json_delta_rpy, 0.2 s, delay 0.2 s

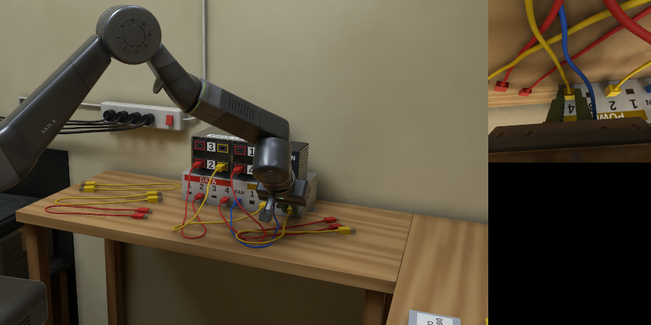R 538 -547 32, 71 -11 -69, 16 99 0, 16. Camera -707 -682 494, 94 19 -27, 20 -98 2

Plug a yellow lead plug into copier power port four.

{"arm": {"position": {"x": -1.9, "y": -0.7, "z": 0.1}, "rotation": {"roll": 0.0, "pitch": 0.0, "yaw": -0.1}, "grip": 0.28}}
